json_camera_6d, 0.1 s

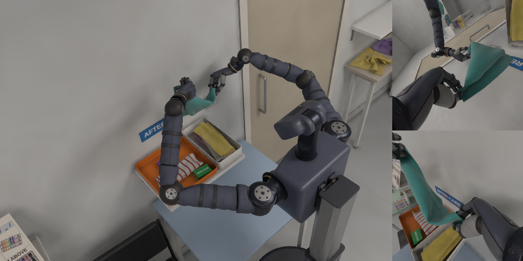R 92 -182 1742, -18 96 22, -90 -25 36, 0, tips 16 41 123, 21 57 125, 4 55 125, -12 52 121, -27 53 110. L -69 -183 1555, -42 -45 79, -90 27 -33, 2, tips 15 -42 121, 21 -58 124, 4 -60 125, -13 -56 122, -28 -58 109. Base. Camera 1763, -13 -69 -71
{"right": {"position": [0.092, -0.182, 1.742], "rotation": [-0.403, 0.131, -0.906, -0.897, -0.252, 0.363], "gripper": 0.000, "thumb": [0.016, 0.041, 0.123], "index": [0.021, 0.057, 0.125], "middle": [0.004, 0.055, 0.125], "ring": [-0.012, 0.052, 0.121], "little": [-0.027, 0.053, 0.110]}, "left": {"position": [-0.069, -0.183, 1.555], "rotation": [0.064, 0.853, 0.518, -0.904, 0.270, -0.332], "gripper": 0.002, "thumb": [0.015, -0.042, 0.121], "index": [0.021, -0.058, 0.124], "middle": [0.004, -0.060, 0.125], "ring": [-0.013, -0.056, 0.122], "little": [-0.028, -0.058, 0.109]}, "base": [0.000, 0.000, 0.000]}

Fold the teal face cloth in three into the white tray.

{"right": {"position": [0.090, -0.191, 1.733], "rotation": [-0.404, 0.265, -0.875, -0.907, -0.239, 0.346], "gripper": 0.000, "thumb": [0.016, 0.048, 0.120], "index": [0.021, 0.051, 0.123], "middle": [0.004, 0.054, 0.124], "ring": [-0.012, 0.052, 0.121], "little": [-0.027, 0.053, 0.110]}, "left": {"position": [-0.069, -0.176, 1.554], "rotation": [0.077, 0.856, 0.511, -0.907, 0.273, -0.321], "gripper": 0.000, "thumb": [0.016, -0.044, 0.121], "index": [0.021, -0.055, 0.123], "middle": [0.004, -0.059, 0.124], "ring": [-0.013, -0.056, 0.122], "little": [-0.028, -0.058, 0.109]}, "base": [0.000, 0.000, 0.000]}
